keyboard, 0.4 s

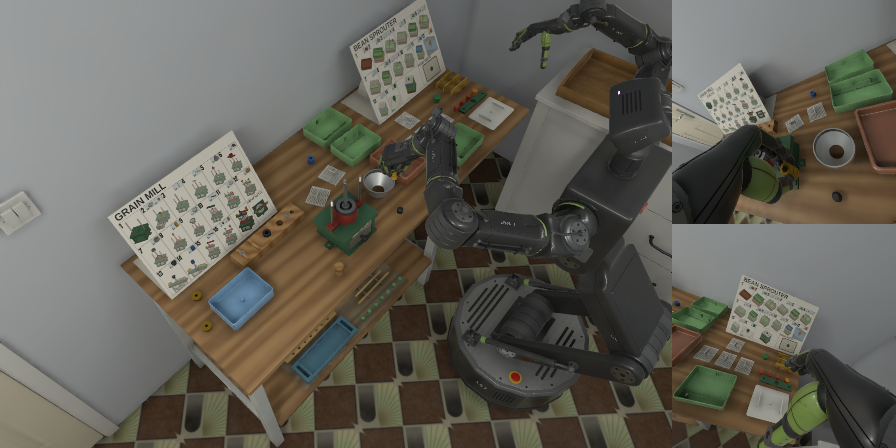R 587 971 1341, -19 97 -16, -62 0 78, 96, tips 15 -12 123, 21 106 124, 4 106 125, -13 107 122, -28 104 102. L 156 1090 972, 1 100 0, 97 -1 -25, 9, tips 14 -34 124, 25 -58 126, 6 -58 125, -10 -43 56, -22 -42 51. Base. Camera 1287, -1 81 59, 100 1 0

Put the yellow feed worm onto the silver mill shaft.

L> a38 r72 s20 q15 x9 thumb 0 5 3 index 0 -1 1 middle 0 -2 0
